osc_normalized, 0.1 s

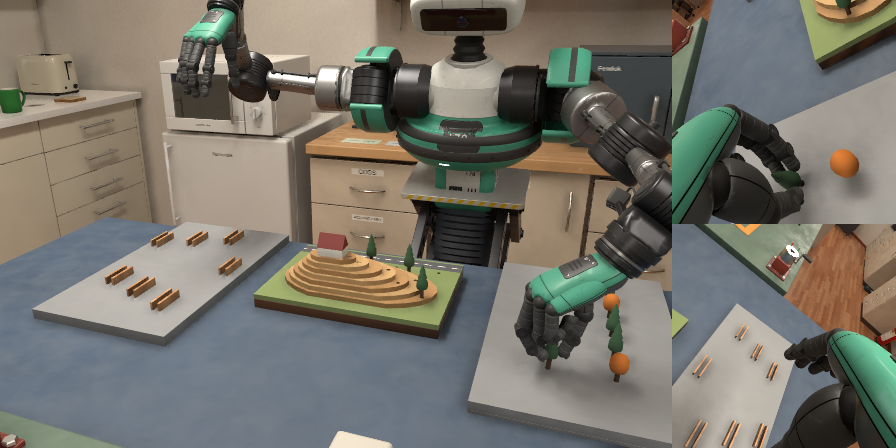R 431 -392 323, 0 -1 -100, 100 0 0, 96, tips 15 -12 123, 21 106 124, 4 106 125, -13 107 122, -28 104 102. L 681 219 48, 0 0 -100, -27 96 0, 12, tips 15 -32 124, 24 -59 125, 7 -60 125, -10 -40 66, -21 -40 59. Base. Camera 1365 199 453, -87 -34 -35, -36 93 -2

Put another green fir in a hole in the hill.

[0.000, 0.000, 0.000, 0.000, 0.000, 0.000, -1.00, 0.000, 0.000, 0.000, 0.000, 0.000, 0.000, 0.000, 0.000, 0.000, 0.000, 0.000, 0.000, 0.000, 0.000, 0.000, -0.023, -0.044, 0.068, 0.000, 0.002, -0.028, 1.00, 0.001, -0.011, -0.001, 0.000, 0.000, 0.000, 0.000, 0.000, 0.000, 0.000, 0.000, 0.000, 0.006, 0.000, 0.000, 0.000, 0.000, 0.000]
